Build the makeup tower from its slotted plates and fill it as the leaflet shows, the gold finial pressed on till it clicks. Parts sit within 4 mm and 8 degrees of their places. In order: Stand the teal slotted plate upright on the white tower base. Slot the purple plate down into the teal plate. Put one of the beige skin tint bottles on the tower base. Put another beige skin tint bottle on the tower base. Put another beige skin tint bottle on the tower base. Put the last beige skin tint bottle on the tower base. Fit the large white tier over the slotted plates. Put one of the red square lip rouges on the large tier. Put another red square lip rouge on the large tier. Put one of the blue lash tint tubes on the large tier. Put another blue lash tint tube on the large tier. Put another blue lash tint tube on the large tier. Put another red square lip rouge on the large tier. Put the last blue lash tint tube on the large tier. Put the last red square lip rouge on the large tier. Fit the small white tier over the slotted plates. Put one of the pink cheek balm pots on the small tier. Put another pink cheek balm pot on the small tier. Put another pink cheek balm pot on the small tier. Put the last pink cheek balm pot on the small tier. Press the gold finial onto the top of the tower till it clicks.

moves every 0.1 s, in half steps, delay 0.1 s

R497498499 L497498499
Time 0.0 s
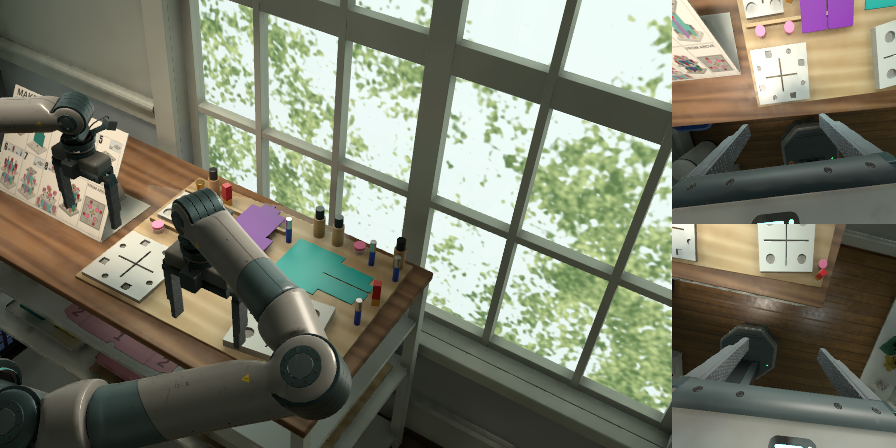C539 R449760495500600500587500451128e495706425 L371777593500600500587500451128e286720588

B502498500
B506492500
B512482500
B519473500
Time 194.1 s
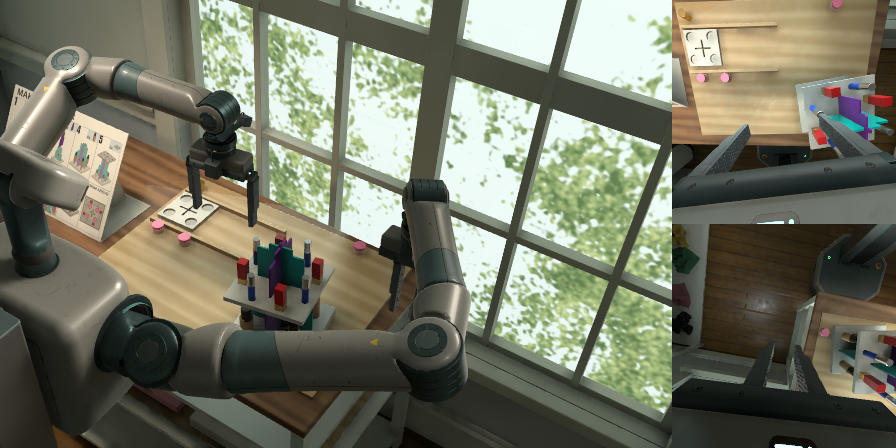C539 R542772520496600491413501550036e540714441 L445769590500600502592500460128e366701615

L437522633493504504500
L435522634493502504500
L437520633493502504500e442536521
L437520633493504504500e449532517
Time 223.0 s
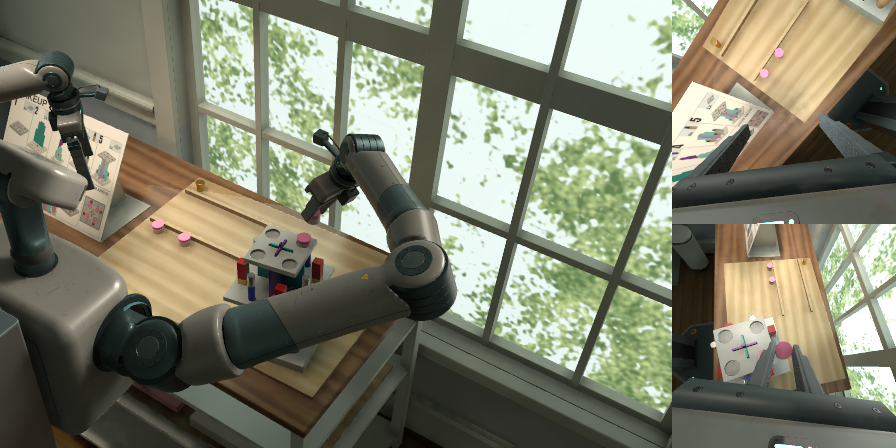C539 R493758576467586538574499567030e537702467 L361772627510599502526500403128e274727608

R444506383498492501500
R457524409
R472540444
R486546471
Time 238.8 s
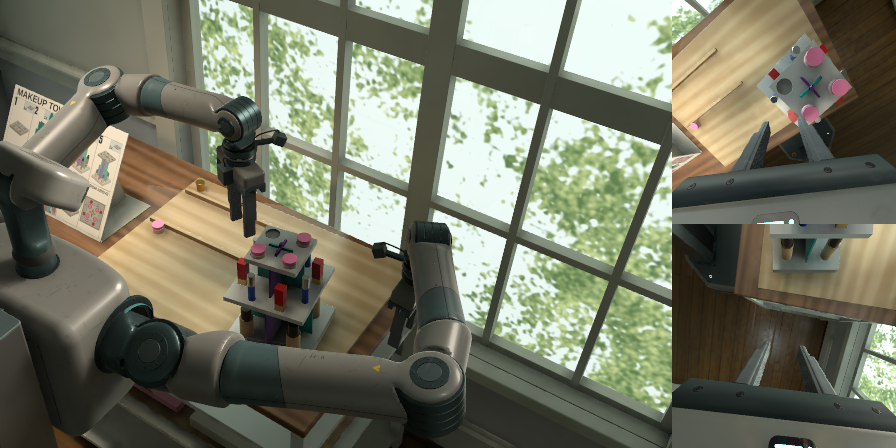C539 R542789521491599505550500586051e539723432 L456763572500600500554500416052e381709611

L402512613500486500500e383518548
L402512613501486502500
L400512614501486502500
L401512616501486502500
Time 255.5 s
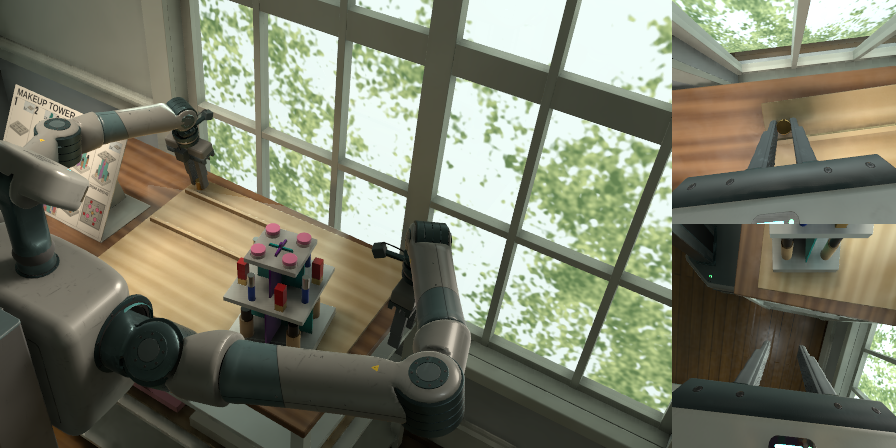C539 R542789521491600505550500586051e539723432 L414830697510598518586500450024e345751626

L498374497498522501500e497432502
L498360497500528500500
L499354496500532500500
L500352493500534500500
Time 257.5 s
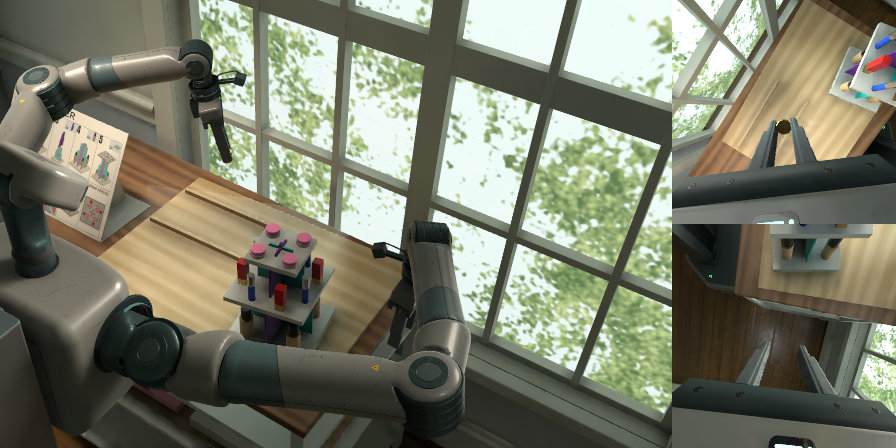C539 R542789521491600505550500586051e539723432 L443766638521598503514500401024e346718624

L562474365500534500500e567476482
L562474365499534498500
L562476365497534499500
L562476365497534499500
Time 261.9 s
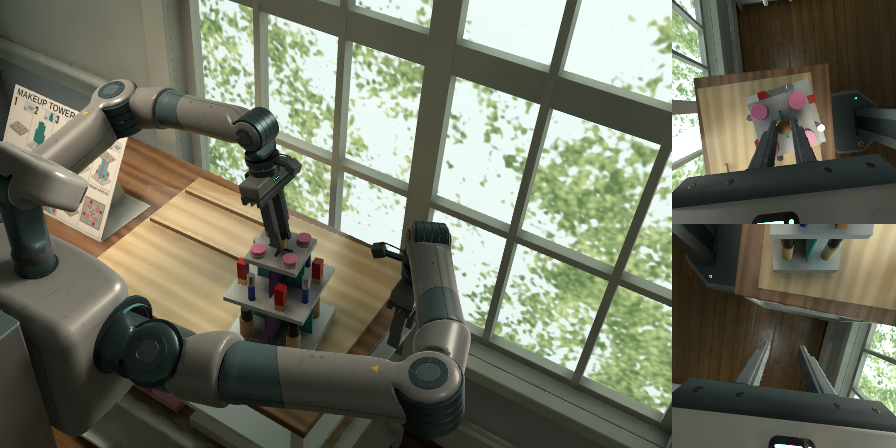C539 R541789520492600505550500586051e539723432 L479767564519598489450500413024e390715608

hold
hold
L497512499
L497506499
L497500499
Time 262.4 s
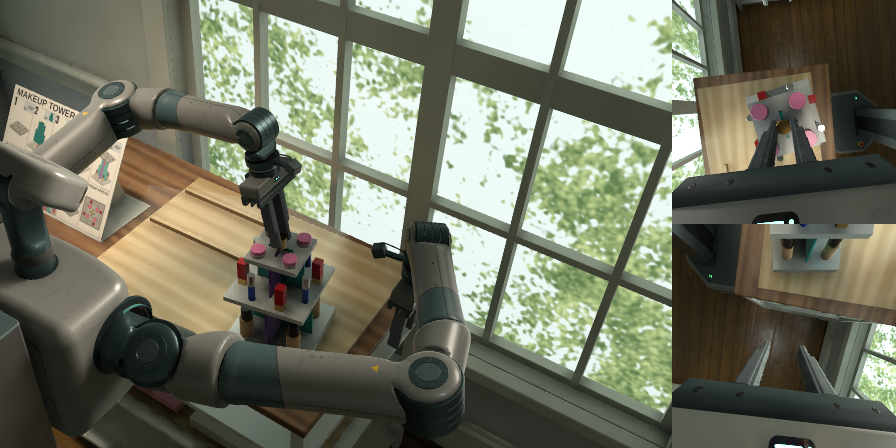C539 R542789521491600505550500586051e539723433 L479767564519598489450500413024e390716608

L497494499
hold
hold
hold
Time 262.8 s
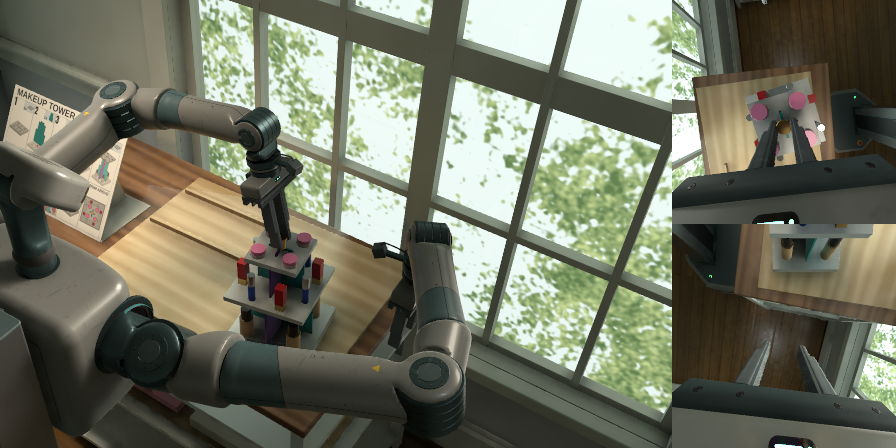C539 R542789521491599505550500586051e539723432 L479767564518598489450500413024e390715607

L496494498500500500521
hold
hold
hold
L494486502
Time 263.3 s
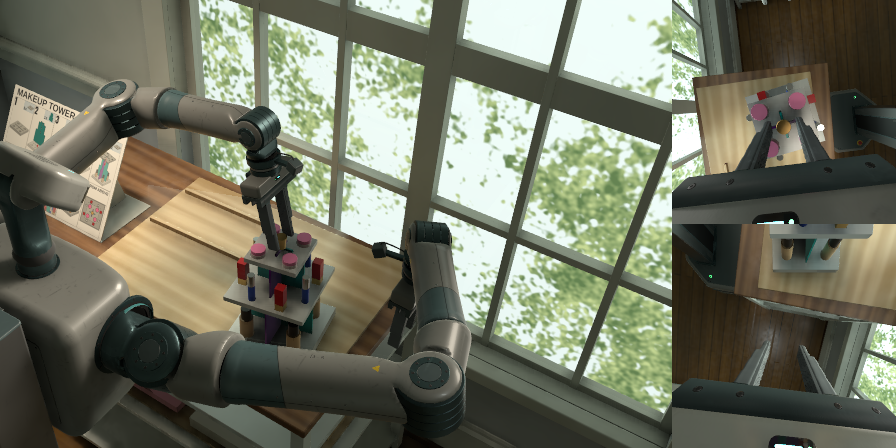C539 R542789521491600505550500586051e539723432 L479767564518598489450500413045e391715607

L491466504
L473452513e479468504
L447454525e457472519
L417474541501500502500
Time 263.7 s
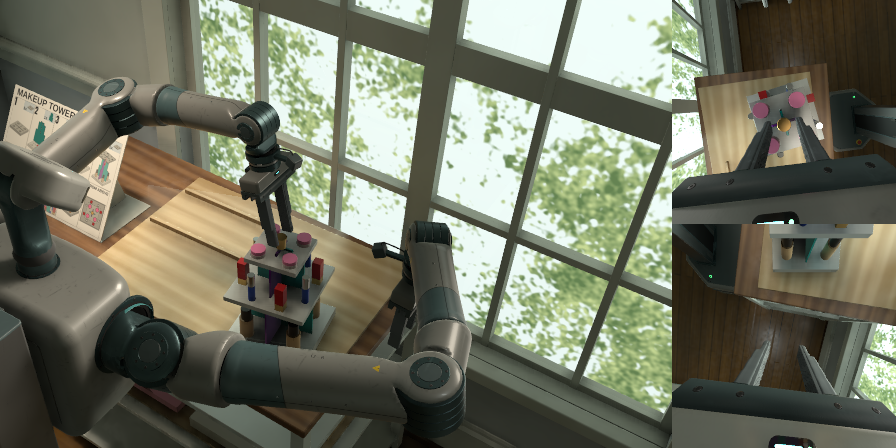C539 R542789521491599505550500586051e539723432 L478763565518598489450500413045e390713607

L394502553
L379526561502500503500
L373540565
L371544566502500503500
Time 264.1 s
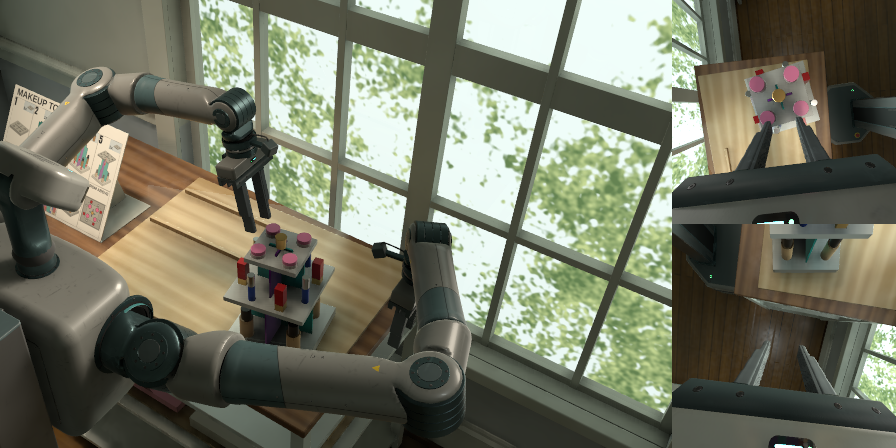C539 R542789521491599505550500586051e539723432 L464762572517598490450500413045e376712614

L370546564501500504500e375536547
L370546564
L370546564501500504500
L368546566502500503500
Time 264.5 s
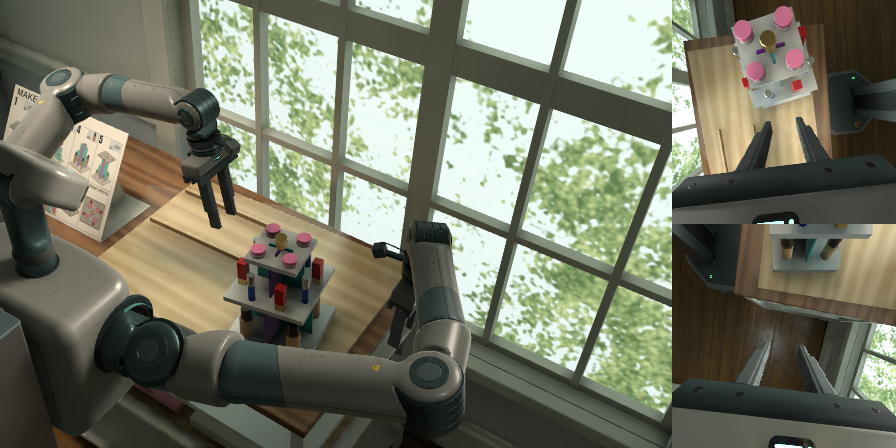C539 R542789521491599505550500586051e539723432 L444769583516598491450500413045e356718622

L369544567503500505500
L368546566
L370544564e369534501
L370546564501502504500e364532494
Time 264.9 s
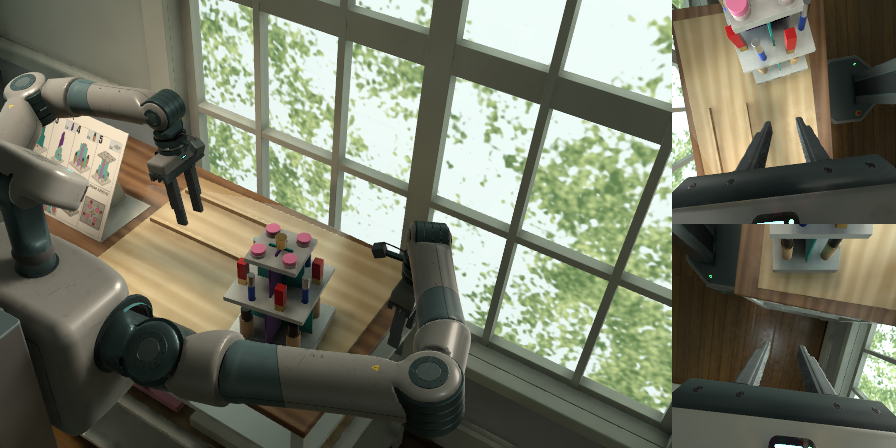C539 R542789521491599505550500586051e539723432 L423776594515599492450500413045e334724626

L371544566502502503500
L370546564503502505500
L371546566
L370546564
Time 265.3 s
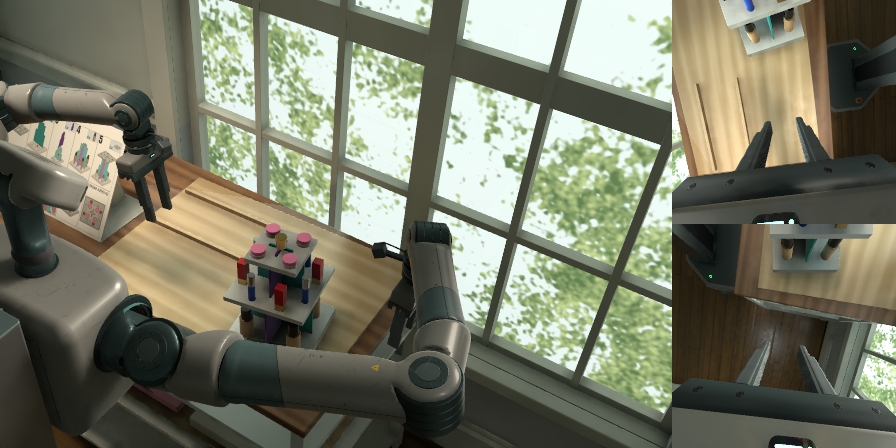C539 R542789521491599505550500586051e539723432 L403784604513599493449500414045e312730624

L371544566502500503500
L370546564
L372548563503500505500e388520450
L378552562
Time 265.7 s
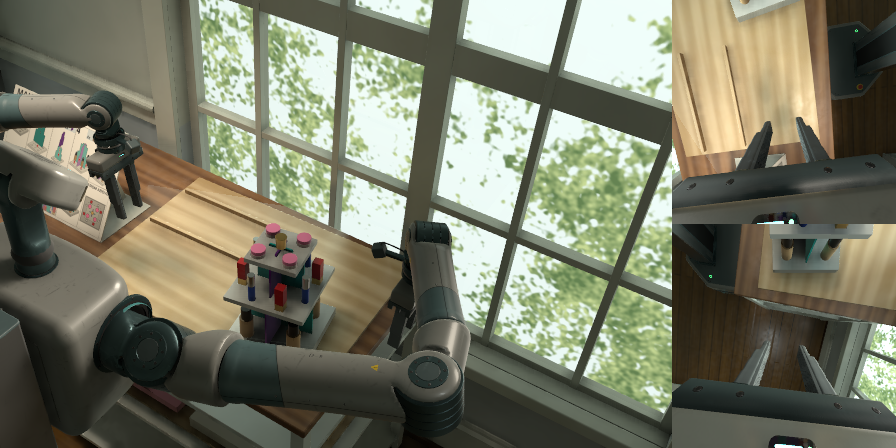C539 R542789521491599505550500586051e539723432 L383791615512599493449500414045e291735618

L389558557
L410562545502500503500
L436562530
L463550517502500503500
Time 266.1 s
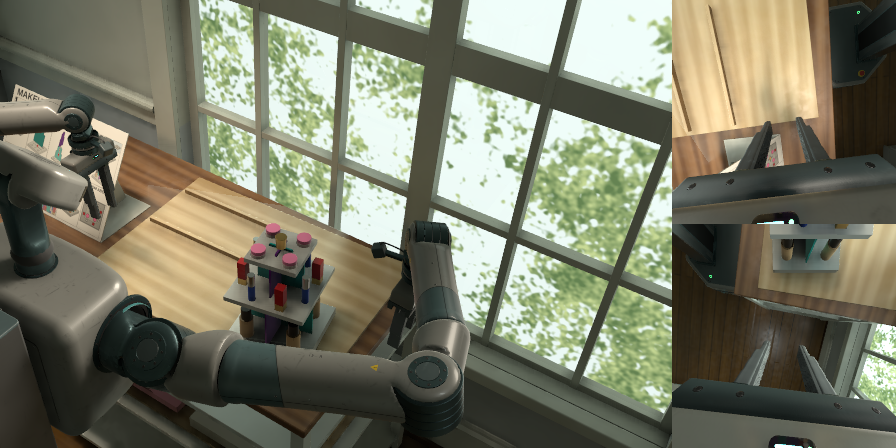C539 R541789521491599505550500586051e539723432 L365800624510599494449500414045e275739610

L481532508
hold
hold
hold
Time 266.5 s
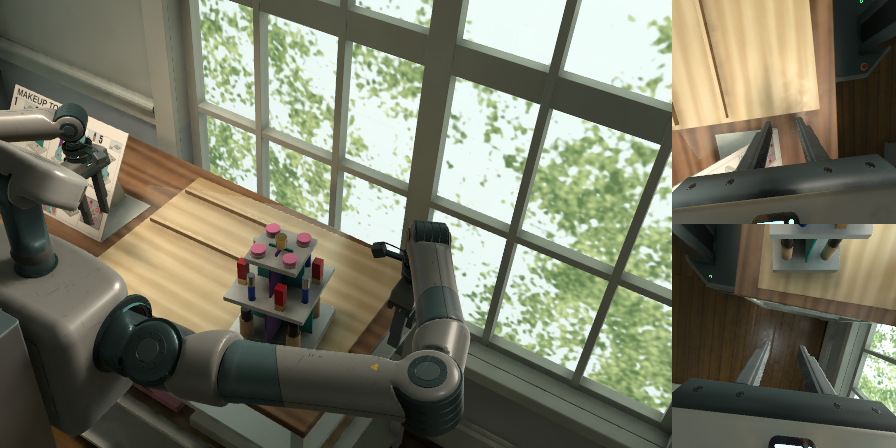C539 R542789521491600505550500586051e539723432 L361807626509600495449500414045e272741608

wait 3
L502498499
hold
hold
L499498498
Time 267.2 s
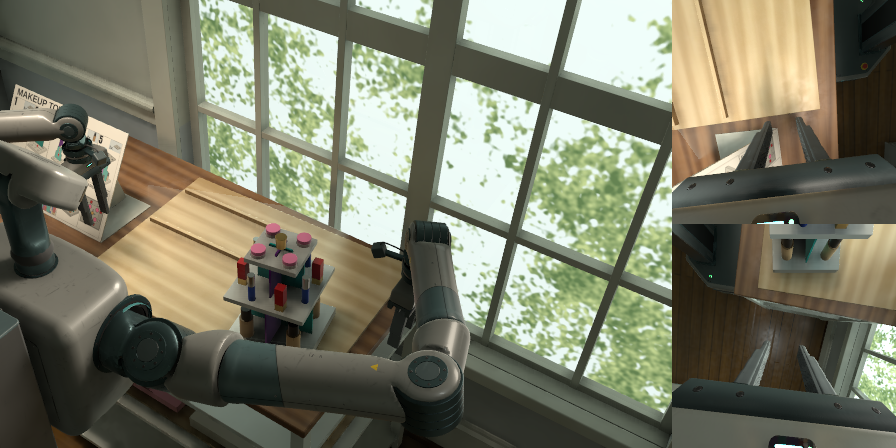C539 R541789521492600505550500586051e539723432 L361807626508600495449500414045e273741608

hold
hold
hold
L499498498
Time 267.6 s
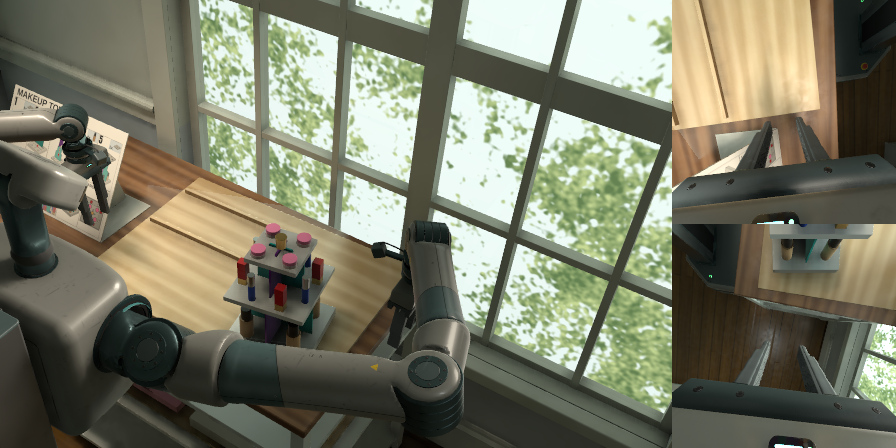C539 R542789521492600505550500586051e539723432 L361807626508600495449500414045e273741608

hold
hold
hold
hold
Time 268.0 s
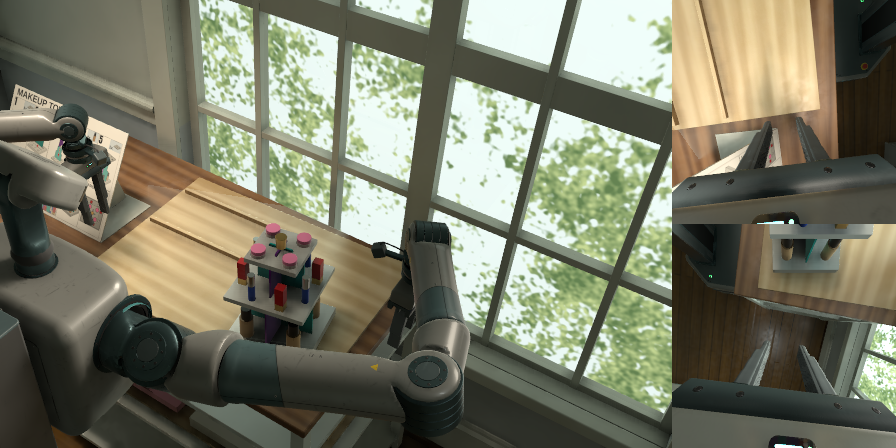C539 R542789521492600505550500586051e539723432 L361807626508600495449500414045e273741608

done
